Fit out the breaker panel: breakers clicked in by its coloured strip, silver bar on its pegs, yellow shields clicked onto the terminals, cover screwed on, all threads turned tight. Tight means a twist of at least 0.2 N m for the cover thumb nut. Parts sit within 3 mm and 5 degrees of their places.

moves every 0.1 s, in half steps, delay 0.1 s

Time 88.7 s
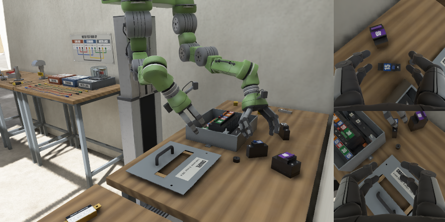C519 R525584457555582513522500403051t519466647i518534647m482534647r482466647e472543524 L585595460509582443401500484085t519551647i518450646m482450647r482550646e549535566

L499500503t500495500i500504500m500503500r500496500
L499512503502502499500t500490500i500509500m500508500r500491500
L498524504502504499500t500487500i500513500m500512500r500487500
L498530504t500491500i500513500m500512500r500487500
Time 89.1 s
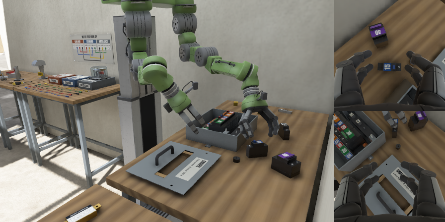C519 R524584457555582513522500403051t519466647i518534647m482534647r482466647e472543524 L585597460508582444401500485073t519544647i518455646m482454647r482545646e549535566

L500530504i500512500m500512500r500488500
L500522504t500493500i500512500m500512500r500488500
L499514503t500488500i500512500m500512500r500488500
Lt500488500i500506500m500511500r500494500e499514503
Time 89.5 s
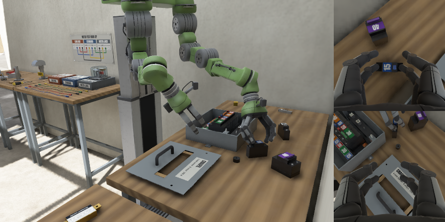C519 R525584457555582513522500403051t519466647i518534647m482534647r482466647e472543524 L585603460508582444401500486049t519534647i518470646m482469647r482530646e549537565

Lt500494500i500505500m500505500r500499500
Li500501500m500502500r500499500
Lt500493497i500511497m500512496r500487497
Lt500484494i500523492m500525491r500474492
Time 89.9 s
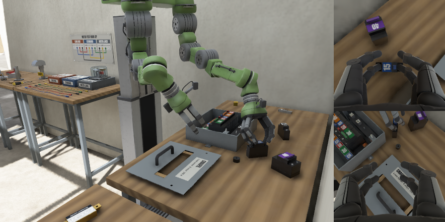C519 R524584457555582513522500403051t519466647i518534647m482534647r482466647e472543524 L585604460508582444401500486034t519525647i518475646m482474647r482527647e549538565

Lt500477490i500533485m500536484r500464484
Lt500485494i500522490m500533486r500467486
Lt500512505i500482507m500503500r500497500
L499490503
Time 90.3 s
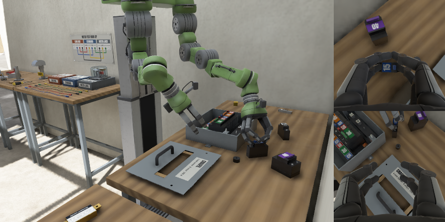C519 R525584457555582513522500403051t519466647i518534647m482534647r482466647e472543524 L585604460508582444401500486000t519509641i518498638m482475646r482525646e549538565

L499484503
L499474503m500505500r500495500
L498466504m500506499r500494499
L498460504m500507499r500493499
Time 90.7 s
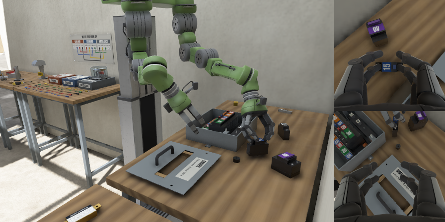C519 R525584457555582513522500403051t519466647i518534647m482534647r482466647e472543524 L585600460508582444401500486028t519522646i518478646m482474648r482526648e549538566

L499460503m500508498r500492498
L499472503
Lm500509498r500491498
hold
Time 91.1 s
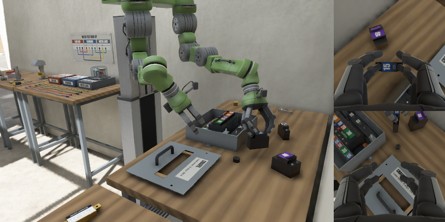C519 R524584457555582513522500403051t519466647i518534647m482534647r482466647e472543524 L585594460508582444401500486029t519522646i518478646m482474648r482526648e549535566

Lm500510497r500490497
hold
Lm500511497r500489497
L500494504
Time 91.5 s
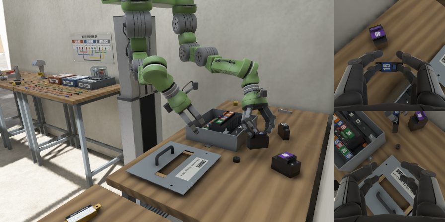C519 R525584457555582513522500403051t519466647i518534647m482534647r482466647e472543524 L585594460508582444401500486029t519522646i518478646m482474647r482526647e549535566

L497472507499504498500m500512497r500488497
L493446511499510498500m500513496e501492509
L473436530500522500500r500487496e495498524
L453436551500532500500
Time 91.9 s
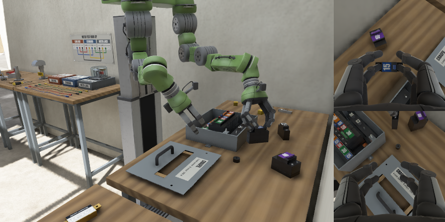C519 R525584457555582513522500403051t519466647i518534647m482534647r482466647e472543524 L583587461506582443400501492029t519522646i518477646m482474647r482526647e549535568

L436448568500540500500m500514496r500486496
L425462577501548502500r500485496
L421476582501550502500m500515495
L421486582502550499500r500484495
